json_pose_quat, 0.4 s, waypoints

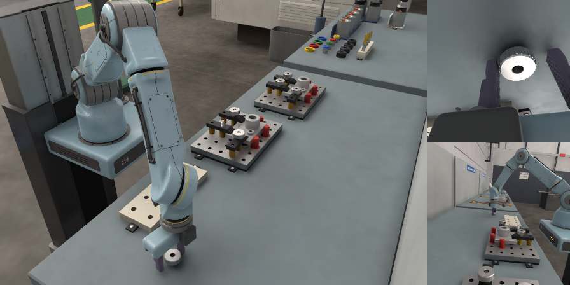R 536 -254 20, 1 -1 -100, -21 -98 1, 50. Base. Camera 871 -672 667, -42 72 -56, 86 51 0
{"arm": {"position": [0.536, -0.254, 0.020], "rotation": [0.003, 0.994, -0.106, 0.003], "gripper": 0.050}, "base": [0.000, 0.000, 0.000]}

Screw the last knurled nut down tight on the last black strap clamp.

{"arm": {"position": [0.537, -0.255, 0.019], "rotation": [0.000, 0.994, -0.111, 0.004], "gripper": 0.010}, "base": [0.000, -0.001, 0.000]}
